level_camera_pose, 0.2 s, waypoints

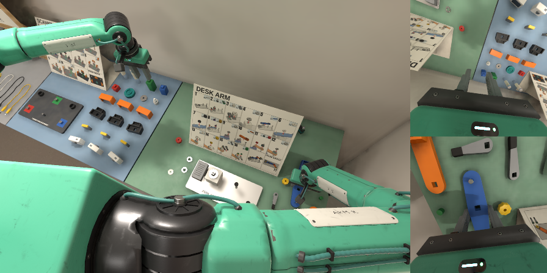R 278 954 206, 0 100 0, -92 0 38, 43. L -310 647 572, 0 100 0, -95 0 30, 37. Base. Camera 968, -10 90 42, 99 11 0
R569739302500600500408500538043 L423662393500600500405500530037 B500500500

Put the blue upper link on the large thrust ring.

R568734302500600500409500541033
